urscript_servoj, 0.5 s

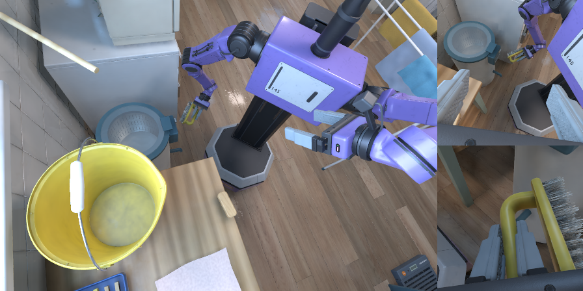R joints 1 47 59 68 146 -98 3, 79 -379 487, 79 -3 -61, 9 -98 17, 18. L joints 149 30 56 88 33 -97 132, 395 11 1255, -35 -65 -67, -87 50 -3, 94. Torso joints 711. Camera 746 -135 1663, -44 -2 -90, -42 89 18
servoj([0.0253, 0.8134, 1.0292, 1.1884, 2.5404, -1.7142, 0.0481]) # right
rq_move(206) # right
servoj([2.6009, 0.5186, 0.9818, 1.5427, 0.5800, -1.6937, 2.3095]) # left
rq_move(0) # left
set_torso([0.711])

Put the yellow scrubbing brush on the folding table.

servoj([0.0913, 0.8574, 0.9580, 1.2594, 2.4685, -1.6554, 0.0183]) # right
rq_move(255) # right
